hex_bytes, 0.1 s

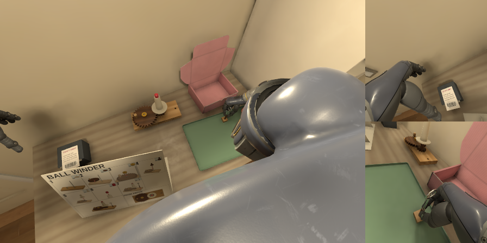R 257 730 433, -15 94 -31, -90 0 44, 0, tips 15 36 124, 16 56 125, 6 44 70, -10 40 62, -21 39 56. L -501 405 176, 0 100 0, 55 0 -84, 96, tips 15 12 123, 21 -106 124, 4 -106 125, -13 -107 122, -28 -104 102. Base. Head -33 62. Camera 795, 0 88 47, 100 0 0

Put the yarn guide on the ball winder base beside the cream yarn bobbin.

80B8027E5800800800FFF8008008008008008008008017EA8017FF7EA800800800800800800800800800000800800800800800800800800800800800800800800800800800800800800
